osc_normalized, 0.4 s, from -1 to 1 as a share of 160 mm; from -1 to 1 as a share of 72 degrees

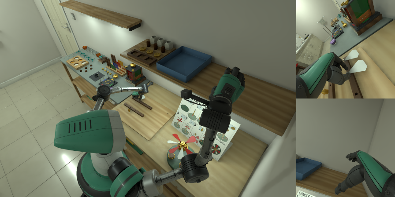R 465 -302 711, 63 44 -64, 73 -5 68, 96, tips 15 -12 123, 21 106 124, 4 106 125, -13 107 122, -28 104 102. L 578 441 50, -1 6 -100, 13 -99 -6, 2, tips 15 -35 124, 16 -59 126, 6 -44 74, -10 -40 66, -22 -39 60. Base. Camera -23 -514 1133, 43 58 -70, 75 -66 -9

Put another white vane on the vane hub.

[0.000, 0.000, 0.000, 0.000, 0.000, 0.000, -1.00, 0.000, 0.000, 0.000, 0.000, 0.000, 0.000, 0.000, 0.000, 0.000, 0.000, 0.000, 0.000, 0.000, 0.000, 0.000, -0.003, -0.002, -0.021, 0.000, 0.000, 0.000, 0.95, 0.000, 0.000, 0.000, 0.000, 0.000, 0.000, 0.000, 0.000, 0.000, 0.000, 0.000, 0.000, 0.000, 0.000, 0.000, 0.000, 0.000, 0.000]
